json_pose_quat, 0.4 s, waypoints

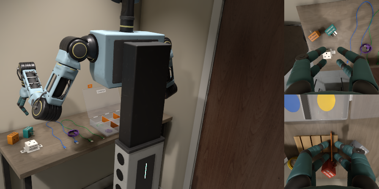R 389 -349 816, 0 0 -100, 100 8 0, 13, tips 19 -14 131, 19 15 131, -19 14 131, -19 -14 131. L 375 344 934, 0 0 -100, 0 -100 0, 26, tips 19 21 131, 19 -21 131, -19 -21 131, -19 21 131. Base. Camera -855 647 1465, 72 -61 -33, -62 -78 8
{"right": {"position": [0.389, -0.349, 0.816], "rotation": [0.000, -0.677, -0.736, 0.001], "gripper": 0.013, "thumb": [0.019, -0.014, 0.131], "index": [0.019, 0.015, 0.131], "middle": [-0.019, 0.014, 0.131], "ring": [-0.019, -0.014, 0.131]}, "left": {"position": [0.375, 0.344, 0.934], "rotation": [0.000, -1.000, 0.000, 0.001], "gripper": 0.026, "thumb": [0.019, 0.021, 0.131], "index": [0.019, -0.021, 0.131], "middle": [-0.019, -0.021, 0.131], "ring": [-0.019, 0.021, 0.131]}, "base": [0.000, 0.000, 0.000]}

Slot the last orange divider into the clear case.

{"right": {"position": [0.389, -0.348, 0.802], "rotation": [-0.001, -0.681, -0.732, 0.001], "gripper": 0.000, "thumb": [0.019, -0.006, 0.131], "index": [0.019, 0.007, 0.131], "middle": [-0.019, 0.007, 0.131], "ring": [-0.019, -0.006, 0.131]}, "left": {"thumb": [0.019, 0.022, 0.131]}}
